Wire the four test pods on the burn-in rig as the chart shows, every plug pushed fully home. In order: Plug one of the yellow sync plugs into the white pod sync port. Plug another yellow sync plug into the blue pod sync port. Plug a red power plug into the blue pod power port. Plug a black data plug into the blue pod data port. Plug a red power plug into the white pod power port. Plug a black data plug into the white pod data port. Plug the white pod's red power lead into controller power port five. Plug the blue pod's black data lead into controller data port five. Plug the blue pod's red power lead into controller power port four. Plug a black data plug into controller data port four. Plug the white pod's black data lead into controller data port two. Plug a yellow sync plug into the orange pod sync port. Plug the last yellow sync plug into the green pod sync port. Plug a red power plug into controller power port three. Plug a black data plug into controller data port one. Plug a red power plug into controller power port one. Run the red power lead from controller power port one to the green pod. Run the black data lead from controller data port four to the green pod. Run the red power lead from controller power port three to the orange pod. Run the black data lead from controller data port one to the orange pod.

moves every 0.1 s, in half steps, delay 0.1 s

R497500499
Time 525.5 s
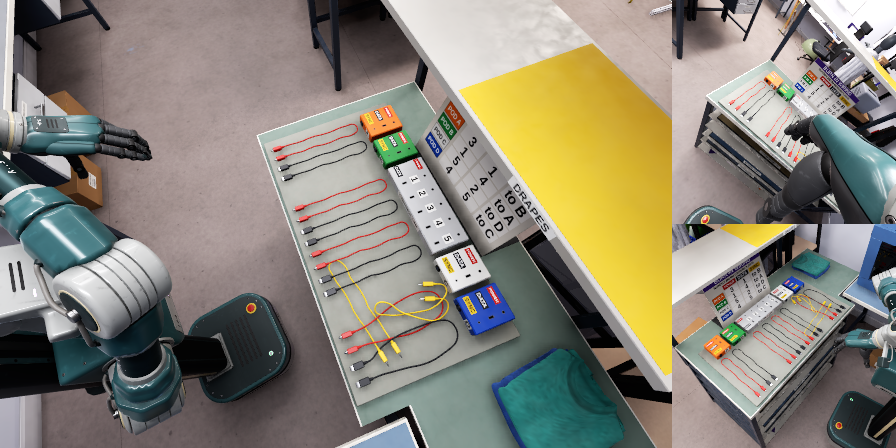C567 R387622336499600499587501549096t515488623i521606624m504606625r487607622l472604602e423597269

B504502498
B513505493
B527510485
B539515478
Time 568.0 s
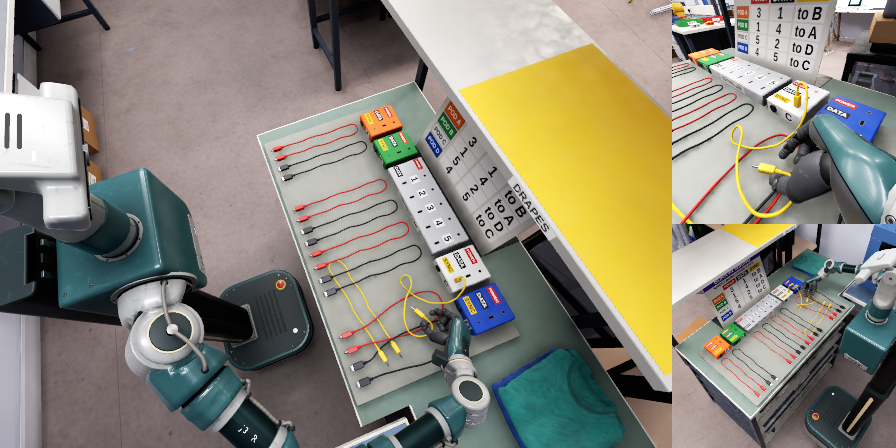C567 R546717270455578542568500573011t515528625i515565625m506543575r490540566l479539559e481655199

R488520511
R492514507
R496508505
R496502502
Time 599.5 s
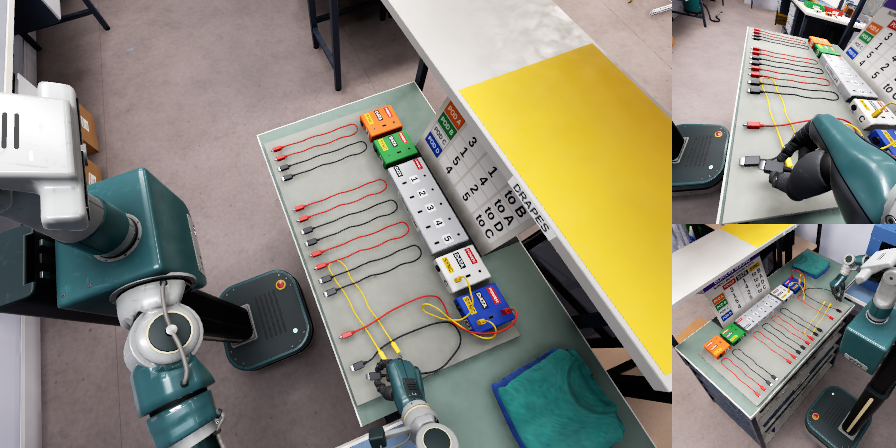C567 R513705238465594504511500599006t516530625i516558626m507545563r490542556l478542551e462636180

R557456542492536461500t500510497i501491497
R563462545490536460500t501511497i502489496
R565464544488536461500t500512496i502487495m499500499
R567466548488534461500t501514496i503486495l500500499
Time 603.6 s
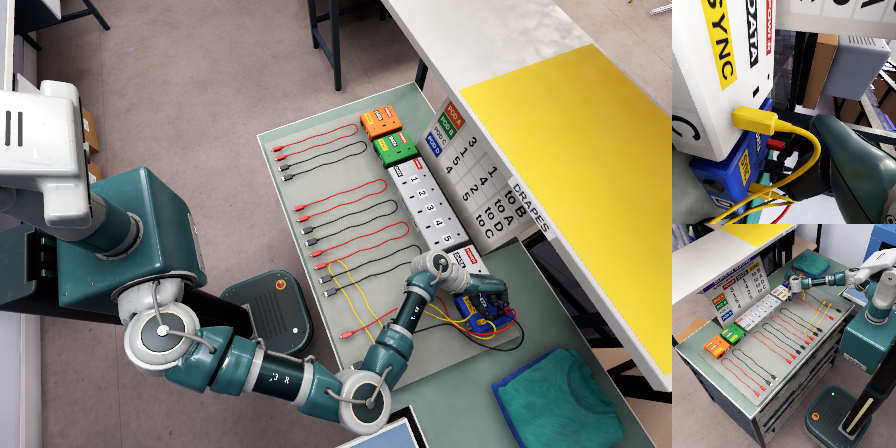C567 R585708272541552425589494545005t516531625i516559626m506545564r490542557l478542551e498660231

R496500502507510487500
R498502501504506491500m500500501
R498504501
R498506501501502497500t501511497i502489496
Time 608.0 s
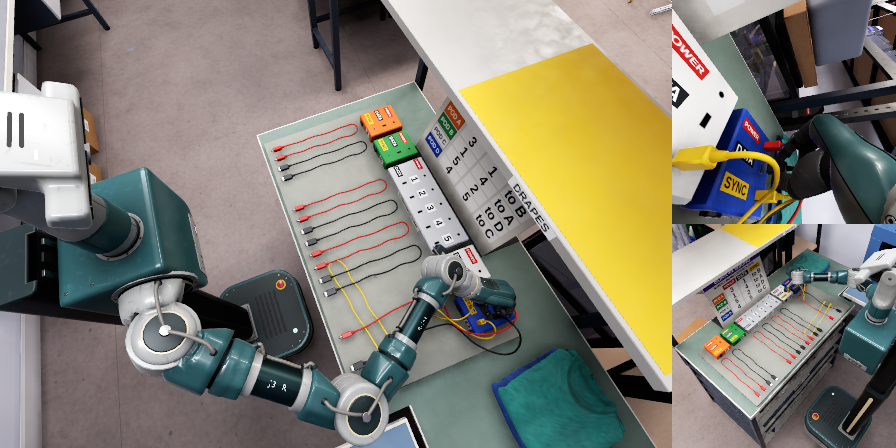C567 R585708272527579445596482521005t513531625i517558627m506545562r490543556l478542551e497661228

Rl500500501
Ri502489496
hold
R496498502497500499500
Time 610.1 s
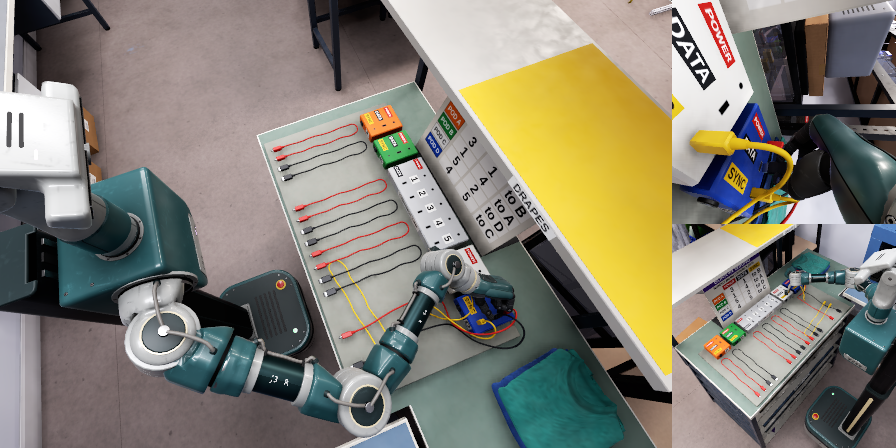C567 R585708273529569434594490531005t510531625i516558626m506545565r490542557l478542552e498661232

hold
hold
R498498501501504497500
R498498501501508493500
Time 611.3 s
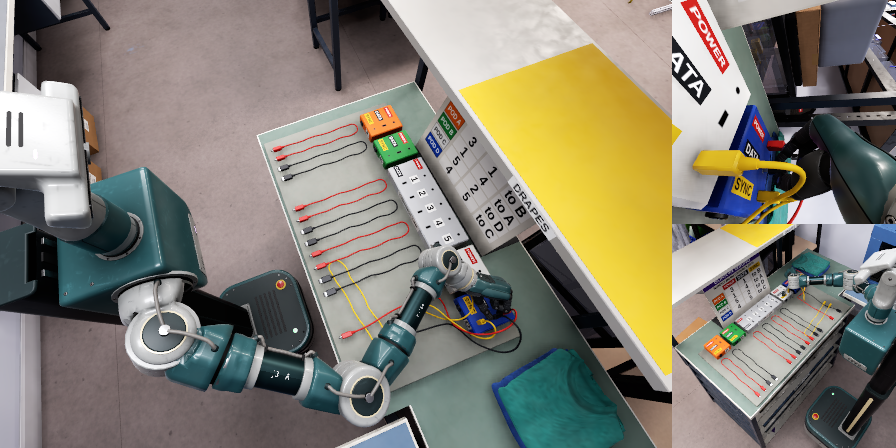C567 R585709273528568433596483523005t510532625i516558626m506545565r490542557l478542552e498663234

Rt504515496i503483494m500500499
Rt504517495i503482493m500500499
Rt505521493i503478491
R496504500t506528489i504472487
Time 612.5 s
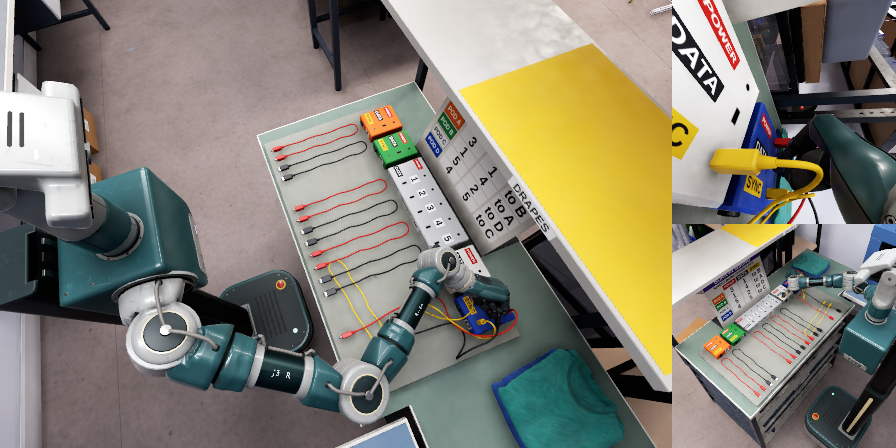C567 R585712272526569432596483520000t508548621i519542622m506544572r490540564l478539558e498664235

Rt507498503m500500501
hold
R496498502t508497501m500500499r500500499l501500499
Rt507497501m500499498r500500498l501501498
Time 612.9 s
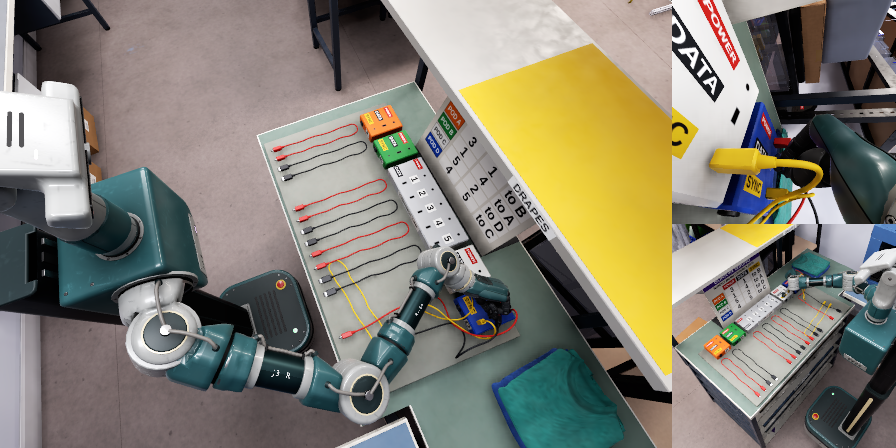C567 R585712272526569432596483520000t507549622i518544623m506544574r490540566l478539560e498664235

R498498501t507497501i500503502m500499497r500500497
Rm500500497r500500497l500500498
Rt506497501i501503501m500500497l500500498
Rt505494502i500507502m500500499r500501500l500500499
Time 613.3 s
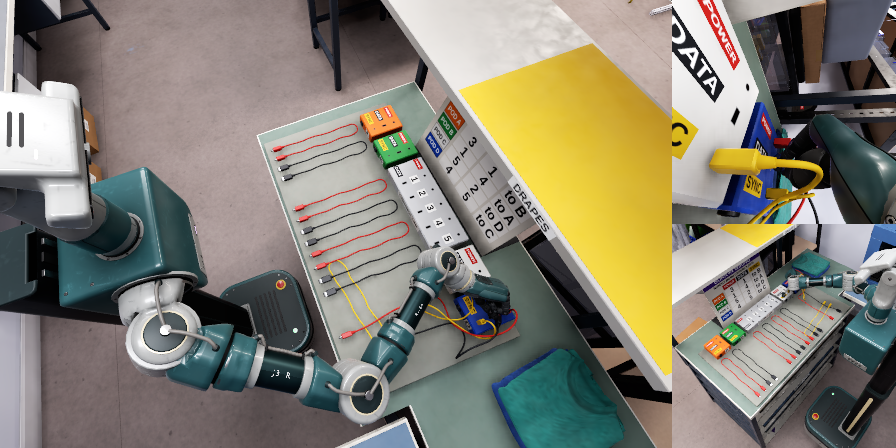C567 R585712272526568432596483520000t508549621i519544623m506544572r490540563l479539558e498664235

Rm500500502r500500502l500500501
Ri500507503m500500503l500500502
Rr500500502
Rt504496502
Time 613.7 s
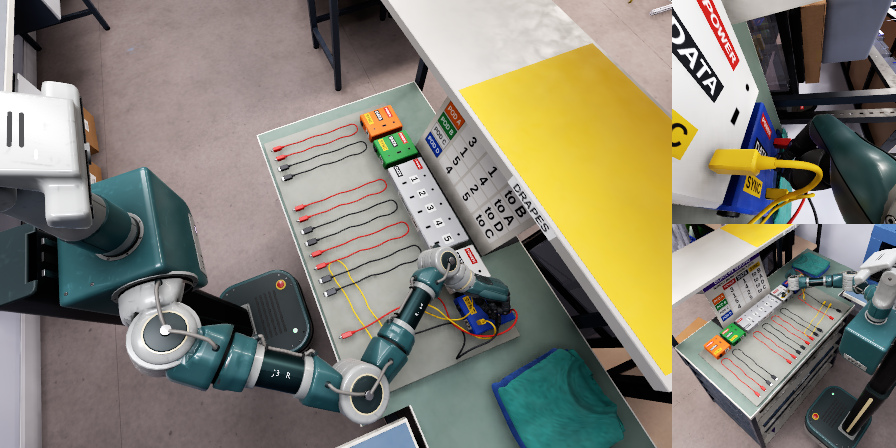C567 R585712272526569432596483520000t508547621i519544623m506544572r490540564l479539558e498664235

Rt504499500i501503501
Rm500500498r500500498l500500499
Rm500500497r500500497l500500498
Rt503498501i501504502m500500497l501500497
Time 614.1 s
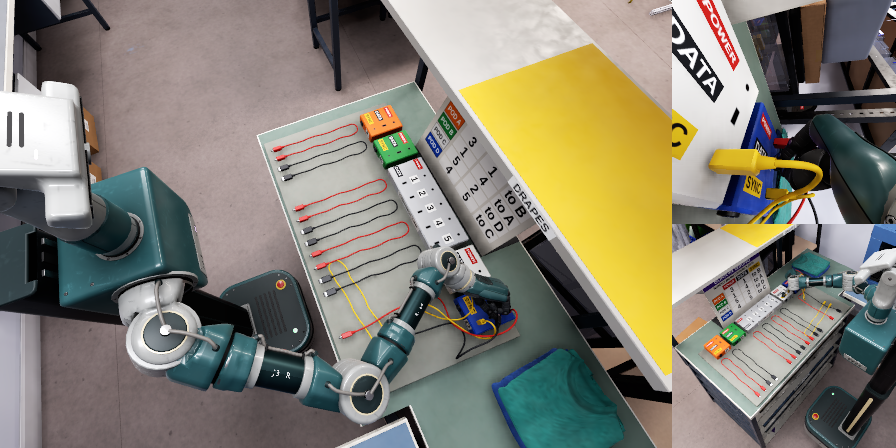C567 R585712272526569432596483520000t509549620i520544623m506544573r490541565l478539558e498664235

R496498505m500500497r500501498l501501498
R493498508r500501498
R492500514t502496502i500505502m500500499r500500499
R491500516t503500501i501500500m500500501
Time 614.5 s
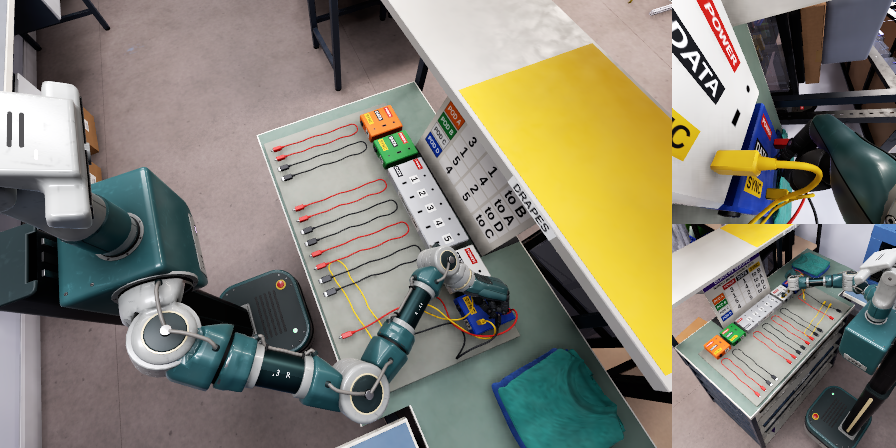C567 R584712273526569432596483520000t509548620i521545624m506544569r490541561l479540555e498664235

R492498518t504507499i501493497m500500499
R492496518t505513496i501488494m500500497r499501498l500500498
R490494519t505511497i499491496r500500497
R491490521m500500497r500501497l500500498
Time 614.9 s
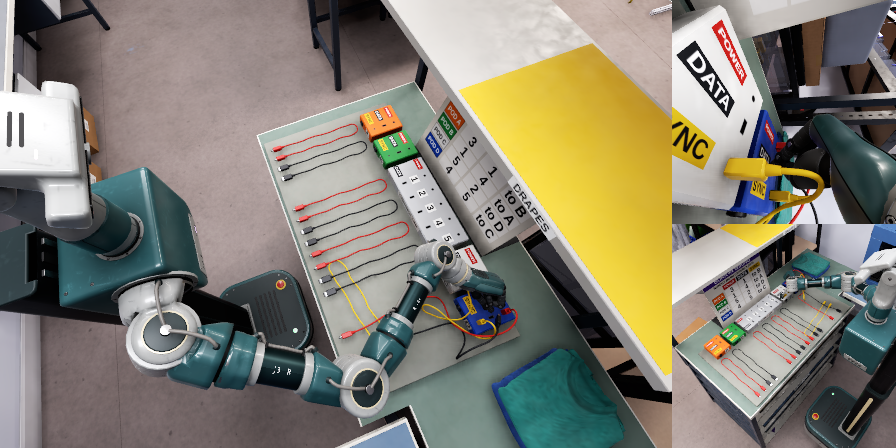C567 R583712276526569432596483520000t510551621i521542622m506544568r490541561l479540555e498665237

R492488518m500500497r500501497l500501498
R493488515t508510497m500500497l500501498
Rm500500497r499501498
Ri502492496
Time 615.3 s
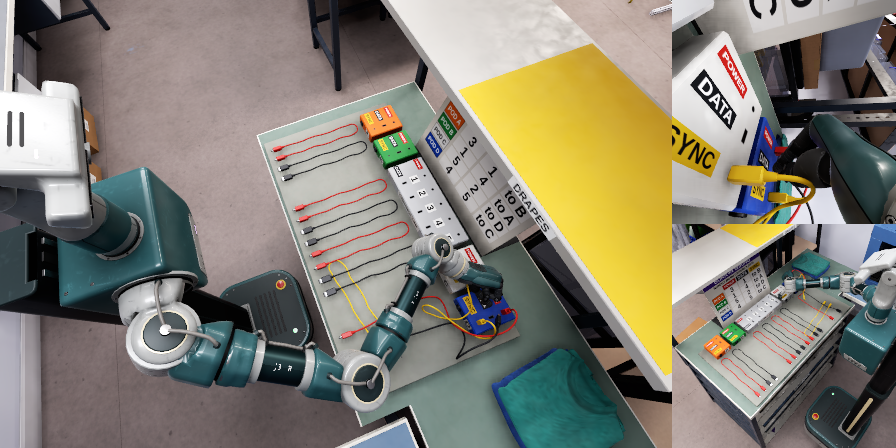C567 R582710280526569432596483520000t508551621i518542622m506545566r490542557l478541552e499665239

Rt509510497r500501499
hold
Rm500499498
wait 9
R496490505
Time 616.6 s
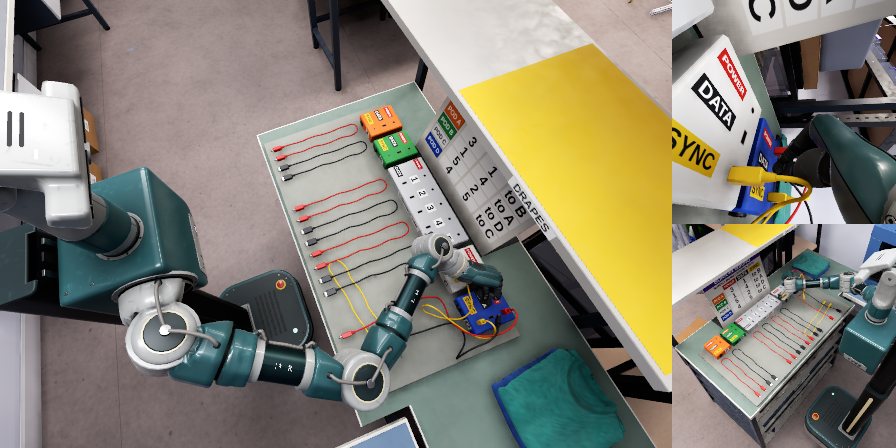C567 R582710280526569432596483520000t508551621i518540622m506546564r490543556l478541551e499665240

R495482507t508507498i501496498l500501499
R494470510503502501500t508509497i501494497
R492462511505504502500
R495452507513510502500t507504499i499499499m500499501r500499502l500499501
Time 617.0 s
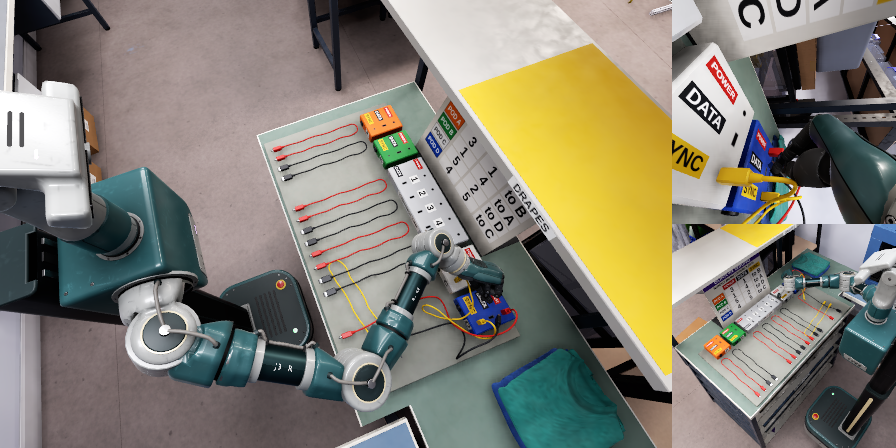C567 R581706281525569433597483519000t509551621i519541622m506546564r490543556l478542550e499664240

R499448498519516506500t507497502i499504502m500497505r500499504l501498505
R505446488529524507500t507487503i498515504m500496507r500498508l501497506
R506450478536528508500t507490502i499513504m500499508r500499505l501498506e510474497
R510456472540532506500t506485502i498518504
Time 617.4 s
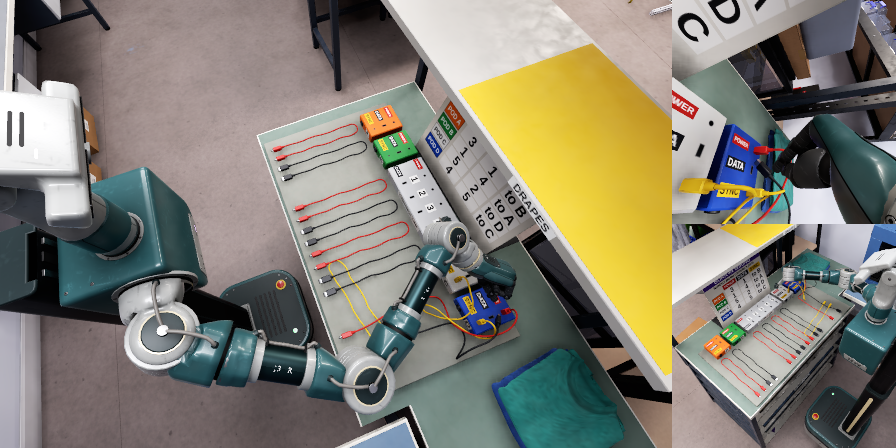C567 R581696281514580442599485504000t508548622i519542622m506542569r490541562l479539556e500660240

R510466467540534506500t505491503i499512504m500501503r500500502
R510482467540534503500t505487503i499516504l500500502
R509492466540534499500t502490501i499510501m500500501r500500502
R508500464539534497500
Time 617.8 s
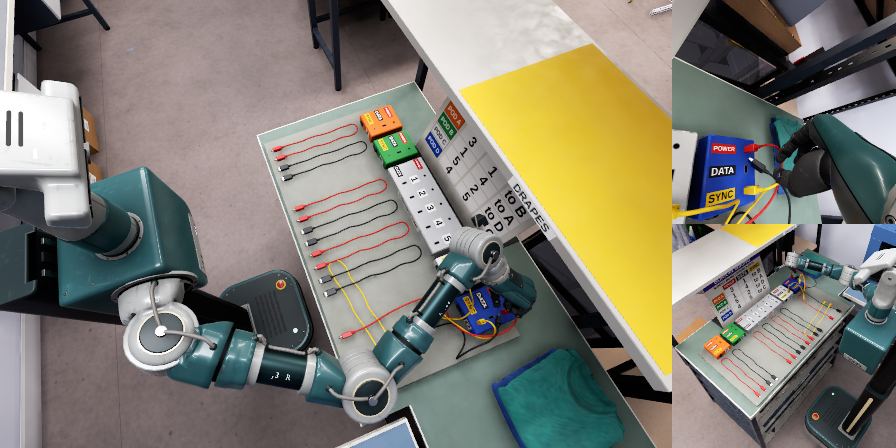C567 R583691275500594466597491476001t513535624i517559626m506543574r490541564l479539559e501657238

R508504461538534495500t501496500r500499501
R508510464536530494500r500499501
R506512469532526492500t501500500i499500500
R503510476521520493500t501500500i499500499
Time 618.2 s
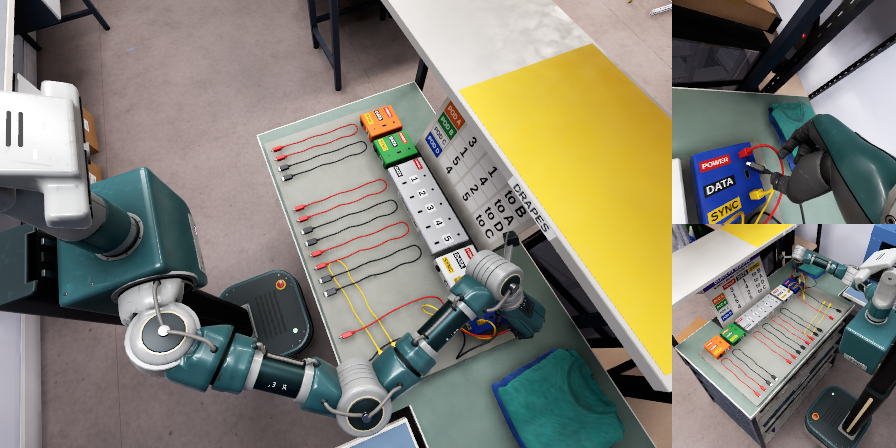C567 R586693268499600493588498453009t514530624i517564626m506543574r490540566l479539560e499659233

R501508486513514495500i499500499
R499504494508508498500
hold
hold
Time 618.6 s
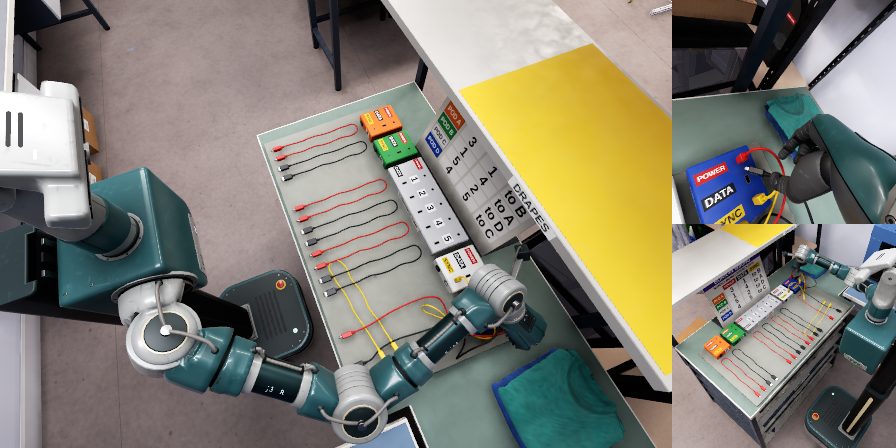C567 R586695266501600502584500445009t515530624i516564625m506543574r490540566l479539560e497661230

hold
R498498501
hold
R497506504
R496516505
R497530506
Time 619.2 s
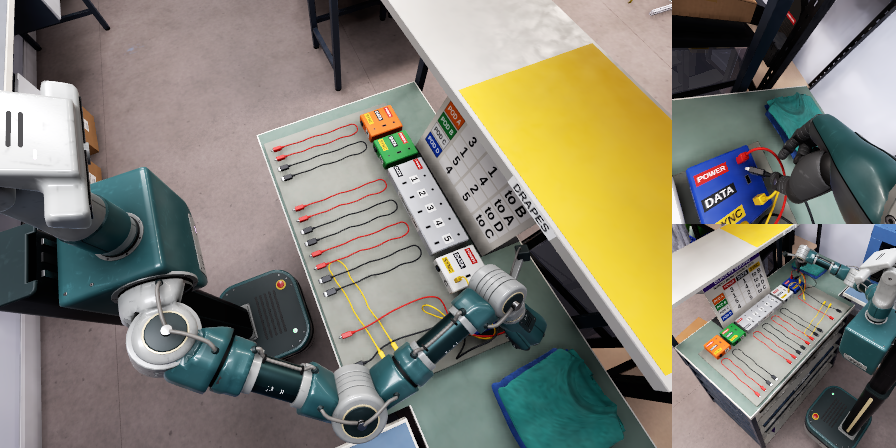C567 R586696266501600502584500445009t515530624i516564625m506543574r490540566l479539560e497662230

R498538508500498500500
R498540508
R497538504e496510502
R498530501e497506499
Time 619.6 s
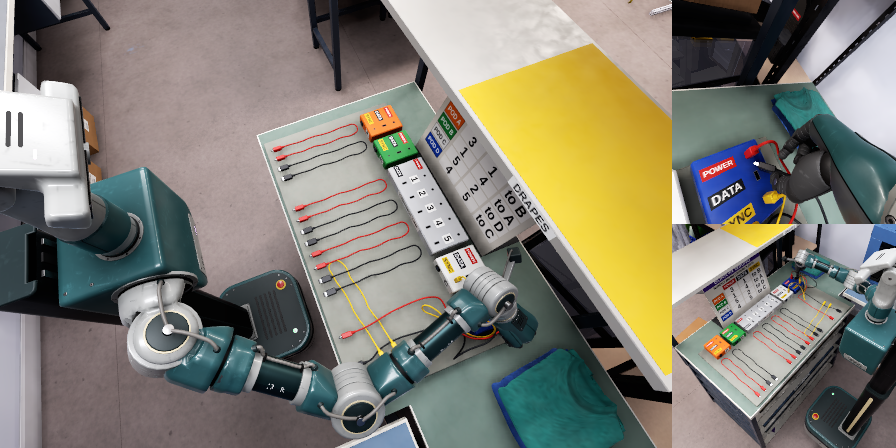C567 R586704267501600502584501446009t515530624i516564625m506543574r490540566l479539560e496664231

R497524499i499500500
R496516502
R496510502
hold
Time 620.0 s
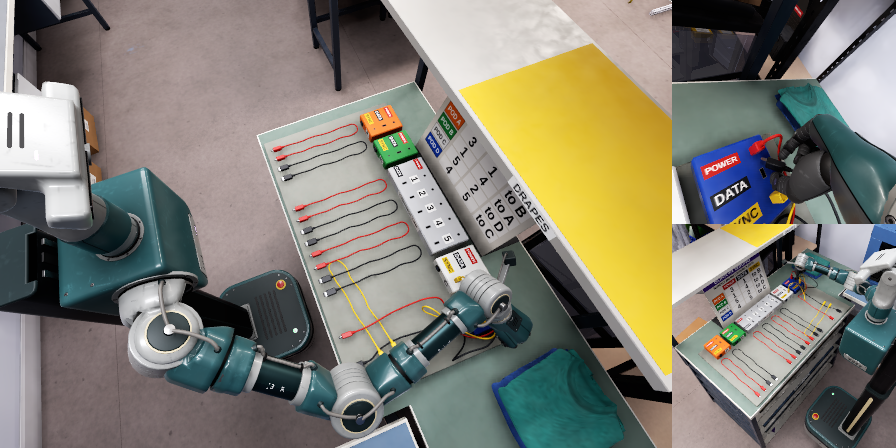C567 R586709267501600502584500446009t515530624i515564625m506543574r490540566l479539560e496666231

hold
R498498501t500502500i500498500
Rt500505500i500496500
Ri500495500
Rt500504500i500495500
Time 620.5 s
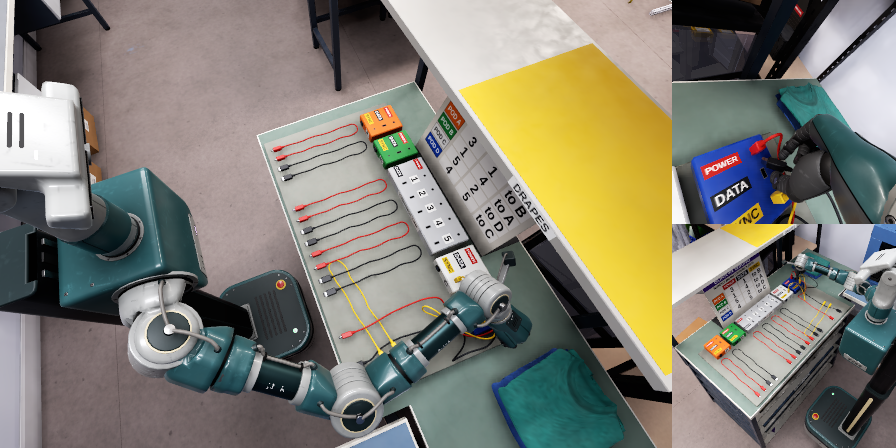C567 R586709267501600502584500446006t515532624i515562625m506543574r490540566l479539560e496666231

Rt500504500i500495500
Rt500504500i500495500
Rt500501500i500498500
Rt501508498i502491497m500500499r500500499l500500499
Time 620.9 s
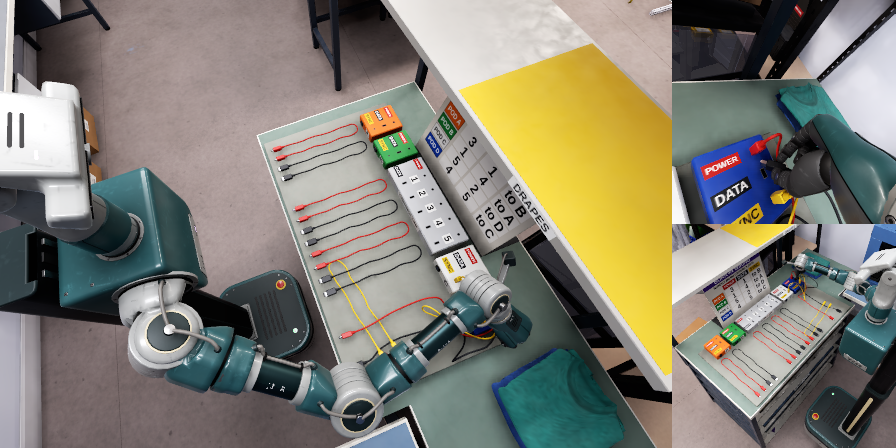C567 R586709267501600502584500446000t515535625i516558626m506543574r490540566l479539560e496666231

Rt502514495i503484494m500500497r500500497l501500497
Rt502518494i503482493
Rm500500497r500500497l501501497
Rm500500497r500500497l501500497
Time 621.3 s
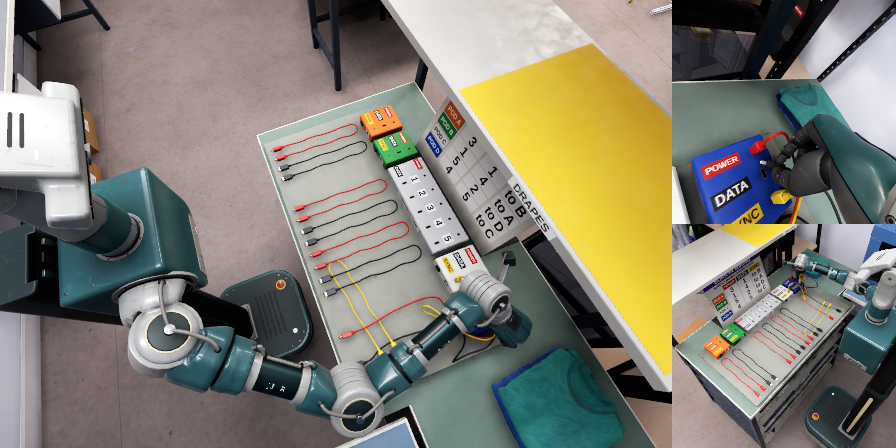C567 R586709267501600502584500446000t515536624i516555626m506543572r490540563l479539557e496666231

Rm500500497r500500497l500500498
Rt502515495i502486495m500500497r500500497l500500498
Rt502510497i502491497m500500497r500500497l500500498
Rt501508498i501493498m500500497r500501498l500501498
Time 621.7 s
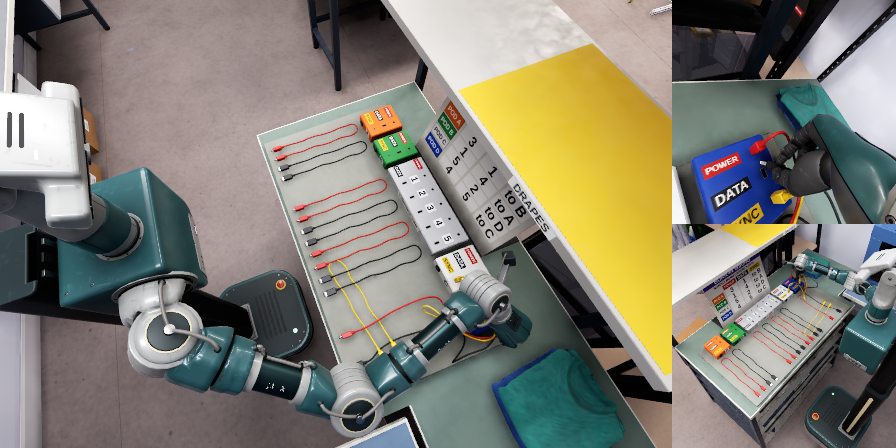C567 R586709267501600502584500446000t514536625i516555626m506544568r490540560l479539554e496666231

R496492502m500500497
R496484502m500501498r499502499l500501499
R496470500501498497500l500501499
R490458499500492496500t501505498i501495498
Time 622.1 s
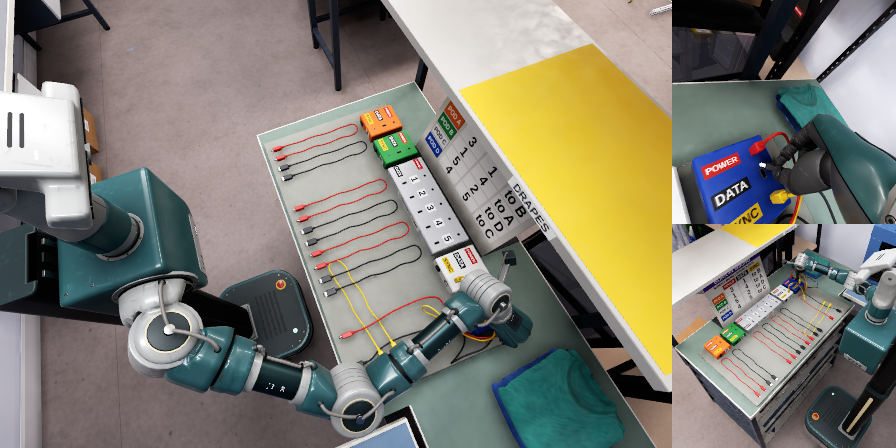C567 R586708267501600502584500446000t515540624i517552625m506544565r490541558l479540552e496666231

R481446494502482492500t501507498i501494498r500501499
R473444492503472489500t501508497i501492497m500500499
R465454485506462485500t501509497i501491497r500501499
R457470485509454484500t501510496i502490496
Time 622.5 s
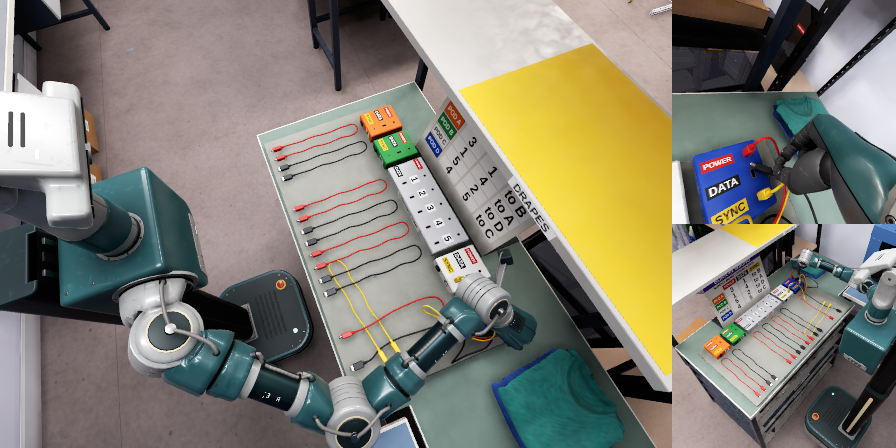C567 R584698266506600504590496456000t515541624i517551625m506545564r490542557l478541552e493664223

R451488481512452484500t501511496i502489495
R449500482513450486500t501509497i501491496m500501499r500501499l500501499e434480404
R448506480513450486500t501501500i500499500
R448508480515450485500m500500501r500499501l501500501
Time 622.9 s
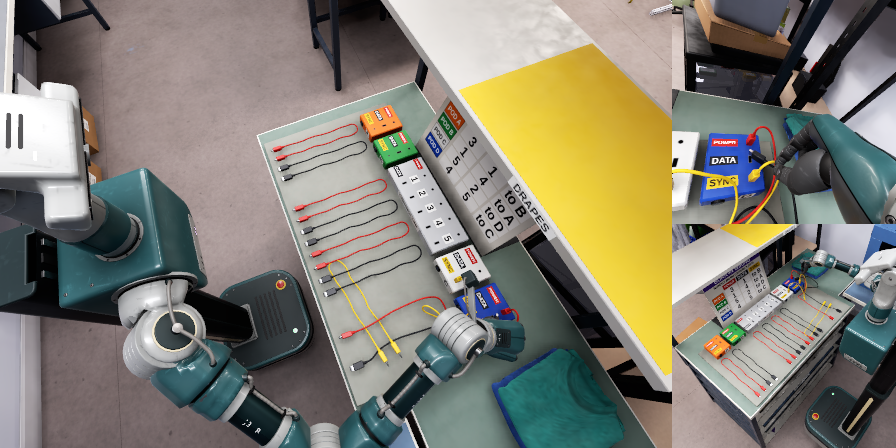C567 R575695262514598515598488487000t515541623i517551624m506545563r490543556l478542551e482662204

R448512480515452485500t501501499i501499499m500499503r500498503l501499503
R451514481516452487500i501498499m500499504
R455520481515454490500t500502499m500499503r500499502l500499502
R461524483514460492500r500500502e468472470
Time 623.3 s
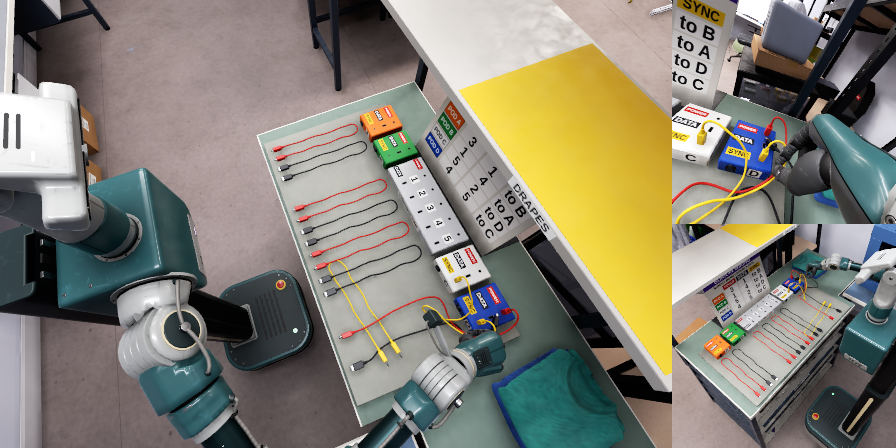C567 R565697259515594529596478520000t515539623i517552625m506545566r490542558l479541553e469654188

R464530483513464495500t500498501i499502501m500499508r500499507l500498506e472498481
R466534484513464495500t500501501i499500501e473526492
R466534484513464495500i500499500e476546502
R461540483516460496500t500504500i500497499
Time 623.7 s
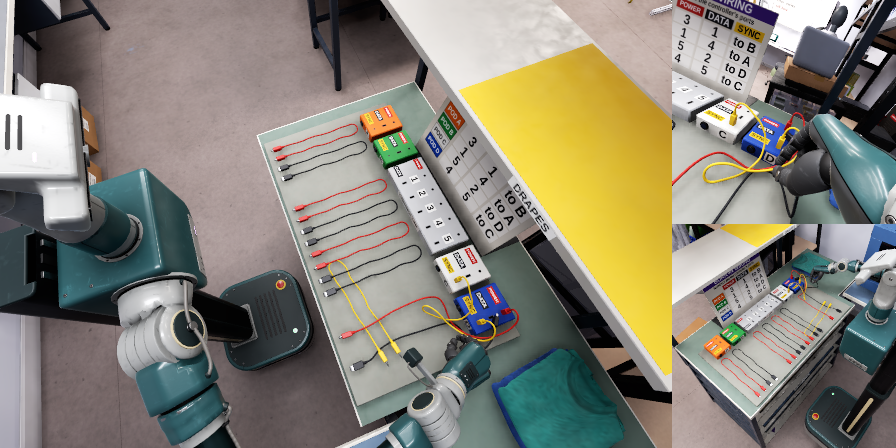C567 R558703255510590542586471542000t515539624i516553626m506543573r490540565l478539559e463652184

R457544480518454495500t501504499i501494499
R461544483515458494500t501509496i502489496m500500497r500500498l501501498
R476526493509476495500t501505498i501493498r500500497
Rt501504499m500500497r500500497l501500497
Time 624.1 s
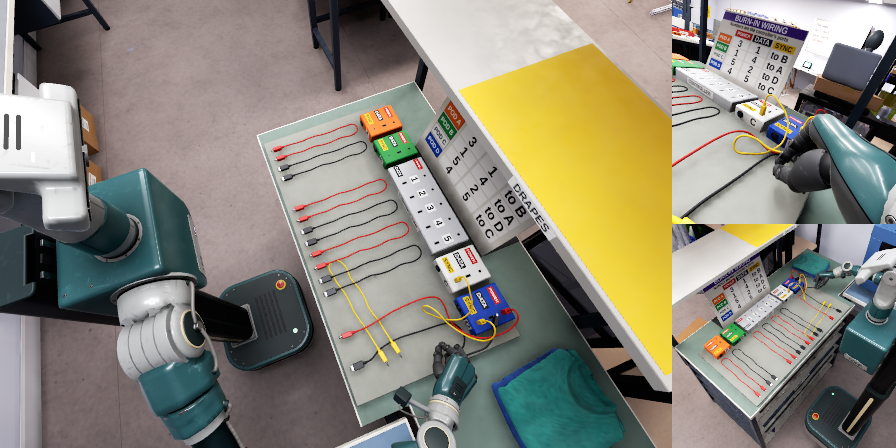C567 R549712251499585553570463561000t515540624i517551625m506543574r490540565l479539559e458665187

Rm500500497r500500497l500500498
R498498501i501496499m500500497l500500498
Rr500501498l500501498
R498498501
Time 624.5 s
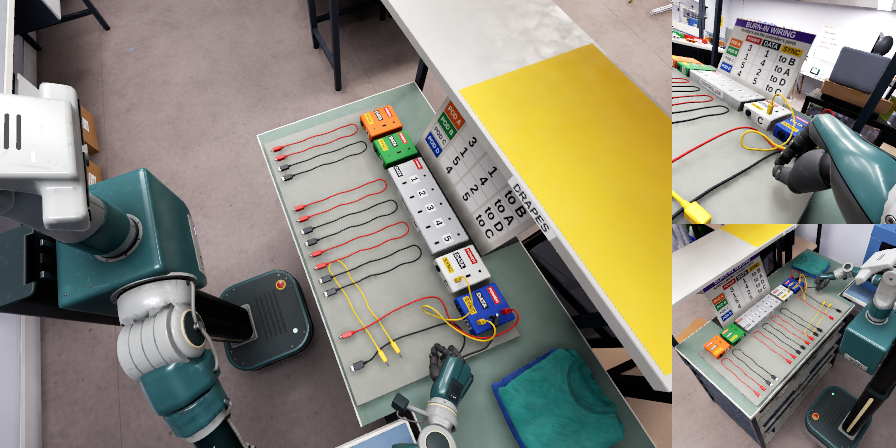C567 R548713251497584554567462563000t515539625i517550625m506543569r490540562l479540556e458667188

R500486504498506501500t500502499i500500499r500501500l500500501
R504470507496512500500i500501500m500500503r500500502l500499502
R513448511489524501500t500495499i499509500m500500505r500499505l500499504
R520434516486534503500t500497500i498511502m500500505r500499505l500499504
